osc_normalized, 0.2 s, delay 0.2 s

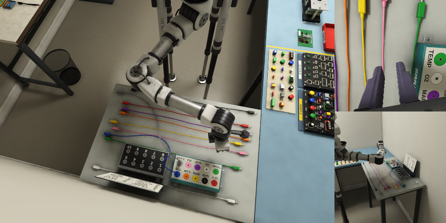R 745 126 93, 11 12 -99, 98 13 13, 19. Base. Camera 967 -36 952, -39 -7 -92, -6 100 -5

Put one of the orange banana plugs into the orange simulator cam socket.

[-0.085, 0.178, -0.030, 0.289, 0.044, -0.099, 0.66, 0.000, 0.000, 0.000]
